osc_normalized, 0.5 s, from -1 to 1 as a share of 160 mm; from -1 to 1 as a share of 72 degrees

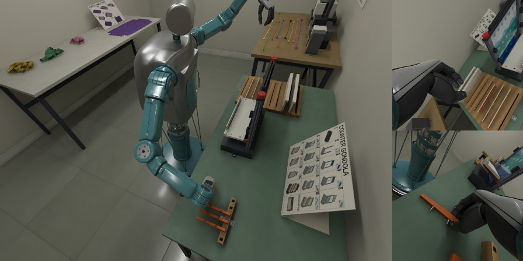R 337 -490 735, 0 1 -100, 15 99 1, 14, tips 15 31 125, 24 60 126, 7 61 125. L 493 404 1222, 0 0 -100, -87 50 0, 18, tips 15 -31 124, 24 -63 126, 6 -63 125. Base. Camera 419 -857 1600, -21 64 -74, 97 25 -5

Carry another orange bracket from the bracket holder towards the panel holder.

[0.000, 0.000, 0.000, 0.000, 0.000, 0.000, 1.00, 0.010, 0.105, -0.041, -0.014, -0.053, -0.023, -0.007, -0.040, -0.021, 0.000, 0.000, 0.000, 0.000, 0.000, 0.000, 0.62, 0.000, 0.000, 0.000, 0.000, 0.000, 0.000, 0.000, 0.000, 0.000, 0.000, 0.000, 0.000]
